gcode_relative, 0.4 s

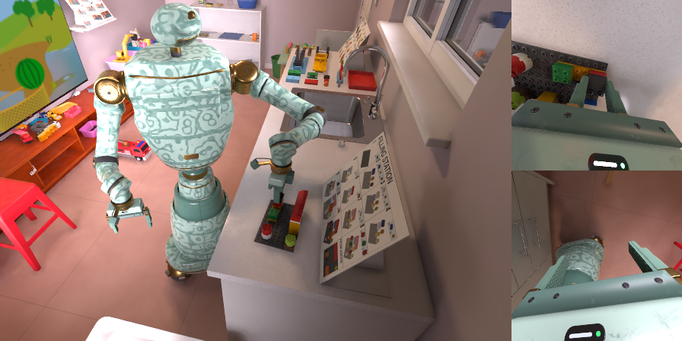R 361 -242 334, 0 0 -100, 0 -100 0, 110. L 452 284 480, 1 0 -100, -86 52 -1, 31. Base. Camera 1136 41 1196, -75 17 -64, 22 98 1

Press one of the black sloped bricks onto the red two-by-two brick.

T2 G91 G1 X0.1 Y0.0 Z8.5 A0.0 B0.0 C0.0 S41.6
